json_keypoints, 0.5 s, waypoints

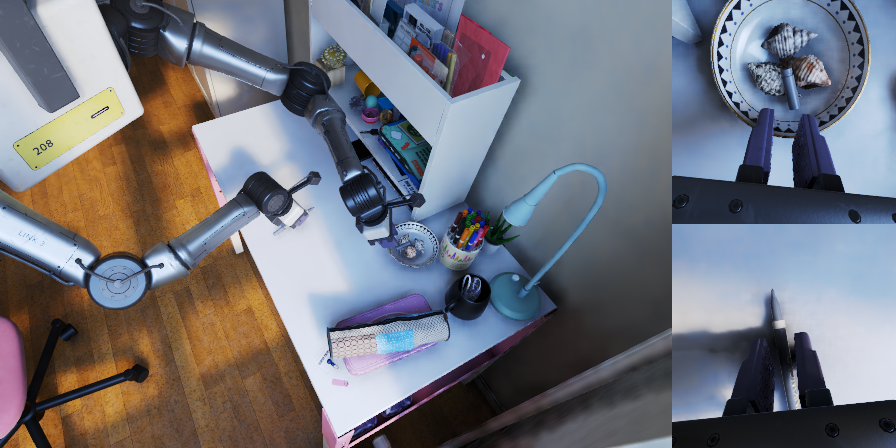R 426 250 20, 10 46 -88, 97 -23 0, 21. L 659 309 53, 39 24 -89, 53 -85 0, 20. Camera 839 -207 860, -31 48 -82, 82 58 3
{"right": {"points": [413.6, 194.6, 125.7, 406.5, 254.2, 19.9, 445.9, 245.0, 19.7]}, "left": {"points": [612.5, 280.0, 159.9, 669.1, 291.7, 52.9, 648.4, 325.3, 52.9]}}

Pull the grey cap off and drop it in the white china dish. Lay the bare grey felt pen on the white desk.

{"right": {"points": [412.1, 189.7, 144.8, 385.5, 254.0, 39.0, 463.8, 235.6, 38.8]}, "left": {"points": [608.1, 277.9, 179.0, 675.2, 272.6, 72.1, 633.4, 340.3, 72.1]}}
